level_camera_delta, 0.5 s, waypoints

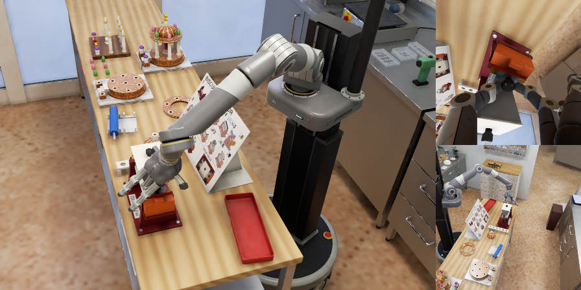R -142 1140 1159, -25 93 28, -74 0 -67, 23, tips 0 -25 175, 30 118 163, 0 21 178, -30 118 162. Base. Camera 1333, 3 64 77, 100 -5 0

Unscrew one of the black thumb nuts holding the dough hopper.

R502497498500481500485t500513496i500485510m500480493r500485510 B500500500
